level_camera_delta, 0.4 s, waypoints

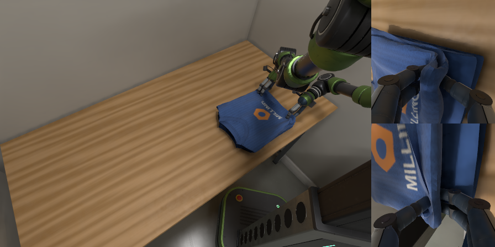R 559 864 649, -46 84 -30, 71 55 44, 5, tips 0 -11 142, 12 11 144, -12 11 144. L 451 865 813, -46 83 -32, 69 56 45, 3, tips 0 11 142, 12 -10 145, -12 -9 145. Base. Camera 1769, 2 82 57, 100 -3 0

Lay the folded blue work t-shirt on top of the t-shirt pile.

R504504507502500497495t500523487i500482492m500483492 L506503503502500498497t500477487i500520490m500519490 B500500500
